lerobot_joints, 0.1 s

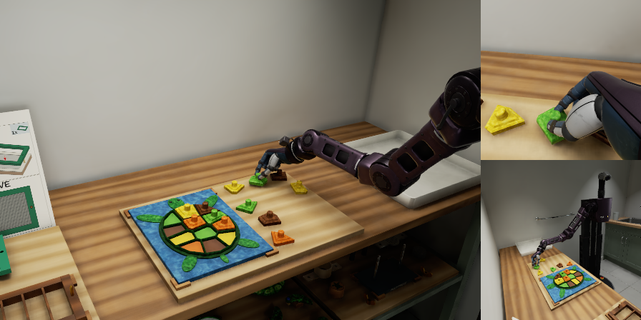R joints -8 33 72 59 43 -43 18, 223 -709 49, 61 -1 -79, -2 -100 0, 5, tips 12 26 104, 13 50 106, 5 37 57, -8 34 52, -18 34 47. Torso joints 768. Base. Camera 684 374 679, -31 -84 -45, -94 33 4
{"j1.pos": -7.7, "j2.pos": 33.4, "j3.pos": 71.7, "j4.pos": 58.8, "j5.pos": 42.9, "j6.pos": -43.2, "j7.pos": 18.0, "grip.pos": 6, "thumb_x.pos": 12.5, "thumb_y.pos": 26.2, "thumb_z.pos": 104.1, "index_x.pos": 13.1, "index_y.pos": 50.4, "index_z.pos": 105.7, "middle_x.pos": 5.3, "middle_y.pos": 37.2, "middle_z.pos": 57.2, "ring_x.pos": -8.0, "ring_y.pos": 34.2, "ring_z.pos": 51.6, "little_x.pos": -18.3, "little_y.pos": 33.8, "little_z.pos": 46.6, "t1.pos": 768.4, "forward.pos": 0.0, "left.pos": 0.0, "turn_left.pos": 0.0}

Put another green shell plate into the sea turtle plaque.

{"j1.pos": -4.4, "j2.pos": 29.4, "j3.pos": 72.7, "j4.pos": 65.2, "j5.pos": 27.9, "j6.pos": -43.5, "j7.pos": 32.1, "grip.pos": 0, "thumb_x.pos": 12.8, "thumb_y.pos": 31.1, "thumb_z.pos": 102.9, "index_x.pos": 14.2, "index_y.pos": 46.3, "index_z.pos": 104.1, "middle_x.pos": 5.3, "middle_y.pos": 37.1, "middle_z.pos": 57.0, "ring_x.pos": -8.1, "ring_y.pos": 34.3, "ring_z.pos": 51.7, "little_x.pos": -18.1, "little_y.pos": 33.9, "little_z.pos": 46.6, "t1.pos": 768.4, "forward.pos": 0.0, "left.pos": -0.1, "turn_left.pos": 0.0}
